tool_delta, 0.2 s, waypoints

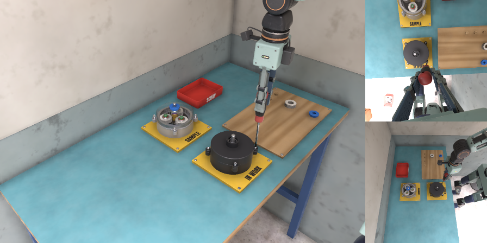R 218 489 740, -1 100 0, 53 0 85, 32. Base. Camera 1583, -1 60 80, 100 1 0

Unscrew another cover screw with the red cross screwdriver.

R500500502500499443468 B500500500
